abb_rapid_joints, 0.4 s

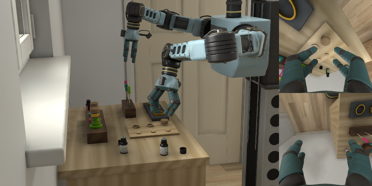R joints 99 58 -82 111 92 -98 -32, 468 -233 201, 17 -1 -99, 9 100 0, 112, tips 19 -66 131, 19 66 131, -19 66 131, -19 -66 131. L joints 99 52 -107 132 69 -92 36, 404 204 69, 27 27 -93, -71 71 0, 42, tips 19 29 131, 19 -29 131, -19 -29 131, -19 29 131. Torso joints 624. Base. Camera 684 1572 522, -14 -95 -26, -99 15 -3
T_ROB_R: MoveAbsJ [99.5,58.1,-81.6,111.3,92.2,-98.3,-31.9], vmax, fine, tool0;
T_ROB_R: g_MoveTo 111.7;
T_ROB_R: Set_thumb [18.6,-65.9,131.1];
T_ROB_R: Set_index [18.6,65.7,131.2];
T_ROB_R: Set_middle [-18.6,65.7,131.2];
T_ROB_R: Set_ring [-18.6,-65.7,131.2];
T_ROB_L: MoveAbsJ [99.1,51.5,-107.0,131.7,69.5,-91.7,35.9], vmax, fine, tool0;
T_ROB_L: g_MoveTo 42.3;
T_ROB_L: Set_thumb [18.7,29.1,130.7];
T_ROB_L: Set_index [18.6,-29.4,131.1];
T_ROB_L: Set_middle [-18.6,-28.7,130.7];
T_ROB_L: Set_ring [-18.6,28.5,131.0];
Set_torso [623.8];
Set_base [0.0,0.0,0.0];

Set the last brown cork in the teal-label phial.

T_ROB_R: MoveAbsJ [99.7,58.0,-81.4,111.2,92.4,-98.5,-31.9], vmax, fine, tool0;
T_ROB_L: MoveAbsJ [97.1,49.8,-111.2,130.3,65.2,-88.3,38.1], vmax, fine, tool0;
T_ROB_L: g_MoveTo 42.0;
T_ROB_L: Set_thumb [18.7,28.9,130.7];
T_ROB_L: Set_index [18.6,-29.1,131.0];
T_ROB_L: Set_middle [-18.6,-28.5,130.8];
T_ROB_L: Set_ring [-18.6,28.5,130.6];
Set_torso [621.7];
Set_base [0.0,-0.1,0.0];
